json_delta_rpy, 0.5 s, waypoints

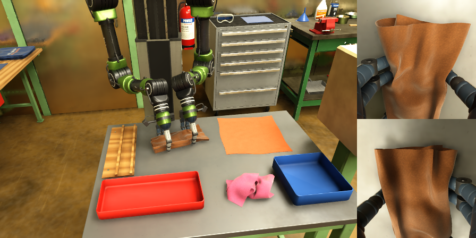R 455 55 867, -1 0 -100, -93 -36 1, 73, tips 0 -45 145, 12 43 147, -12 47 147. L 409 161 868, 0 0 -100, 93 38 0, 70, tips 0 45 145, 12 -44 147, -12 -42 147. Base. Camera 1353 162 1560, -84 -4 -54, -3 100 -4

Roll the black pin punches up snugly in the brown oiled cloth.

{"right": {"position": {"x": 0.1, "y": 0.4, "z": -0.3}, "grip": 0.47, "thumb": {"thumb_x": 0.0, "thumb_y": 2.2, "thumb_z": 0.0}, "index": {"index_x": 0.0, "index_y": -1.5, "index_z": 0.0}, "middle": {"middle_x": 0.0, "middle_y": -4.9, "middle_z": 0.0}}, "left": {"position": {"x": -0.3, "y": 0.0, "z": -0.9}, "rotation": {"roll": 0.0, "pitch": 0.1, "yaw": -0.1}, "grip": 0.44, "thumb": {"thumb_x": 0.0, "thumb_y": -3.4, "thumb_z": 0.0}, "index": {"index_x": 0.0, "index_y": 3.5, "index_z": 0.0}, "middle": {"middle_x": 0.0, "middle_y": 0.9, "middle_z": 0.0}}, "base": {"forward": 0.0, "left": -0.2, "turn_left": 0.0}}
